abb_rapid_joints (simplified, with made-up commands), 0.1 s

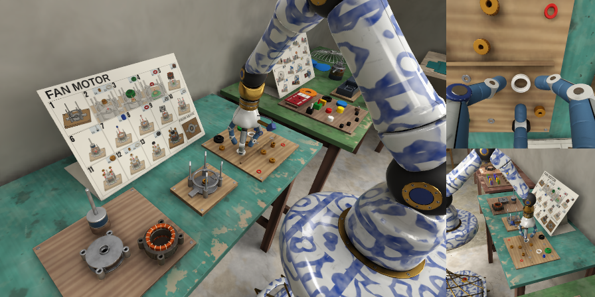R joints -7 40 -18 105 19 38 -93, 516 -60 35, 0 0 -100, 33 94 0, 45, tips 0 -30 146, 26 15 146, -26 15 146. Torso joints 511. Base. Camera 65 449 542, 58 -54 -62, -63 -77 8
MoveAbsJ [-6.8,40.0,-18.4,104.9,19.3,38.2,-93.4], v10, fine, tool0;
g_MoveTo 44.8;
Set_thumb [0.0,-30.5,146.3];
Set_index [26.5,14.9,146.3];
Set_middle [-26.3,15.3,146.4];
Set_torso [511.4];
Set_base [0.0,0.0,0.0];

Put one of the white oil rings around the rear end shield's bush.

MoveAbsJ [-6.0,41.8,-17.4,105.1,19.9,36.1,-93.9], v150, fine, tool0;
g_MoveTo 45.1;
Set_thumb [0.0,-30.5,146.2];
Set_index [26.6,14.9,146.2];
Set_middle [-26.6,15.4,146.3];
Set_base [-0.1,0.0,0.0];
